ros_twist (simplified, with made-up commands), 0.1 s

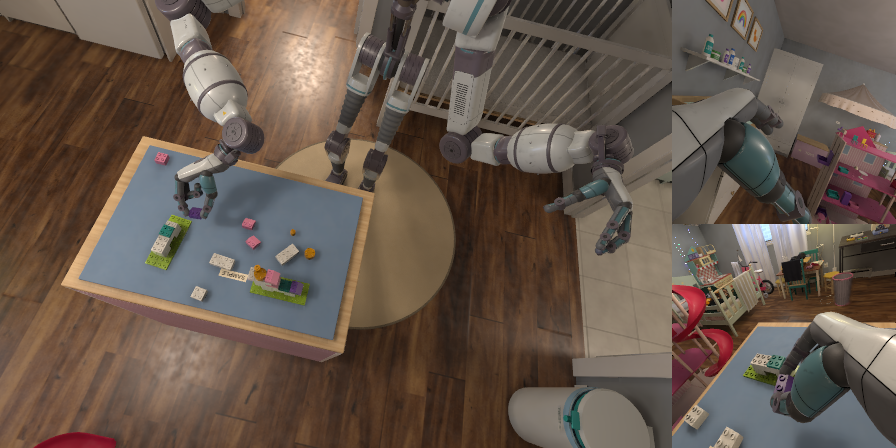R 797 -250 109, 67 23 -71, 31 -95 -1, 15, tips 21 33 153, 23 79 155, 9 56 78. L 470 638 323, 79 -43 -43, -60 -69 -41, 119, tips 21 13 152, 30 -130 154, 6 -130 154. Base. Camera 1041 195 1022, -40 -8 -91, -43 90 11

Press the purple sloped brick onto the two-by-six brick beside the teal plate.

right_twist: {linear: {x: 0.096, y: -0.128, z: -0.015}, angular: {x: -0.01, y: 0.01, z: -0.33}}
right_gripper: {position: 0.000}
right_thumb: {thumb_x: 0.000, thumb_y: 0.000, thumb_z: 0.000}
right_index: {index_x: 0.000, index_y: 0.000, index_z: 0.000}
right_middle: {middle_x: 0.000, middle_y: 0.000, middle_z: 0.000}
left_twist: {linear: {x: 0.000, y: 0.000, z: 0.000}, angular: {x: 0.00, y: 0.00, z: 0.00}}
left_gripper: {position: 0.119}
left_thumb: {thumb_x: 0.000, thumb_y: 0.000, thumb_z: 0.000}
left_index: {index_x: 0.000, index_y: 0.000, index_z: 0.000}
left_middle: {middle_x: 0.000, middle_y: 0.000, middle_z: 0.000}
cmd_vel: {linear: {x: 0.000, y: 0.000}, angular: {z: 0.00}}
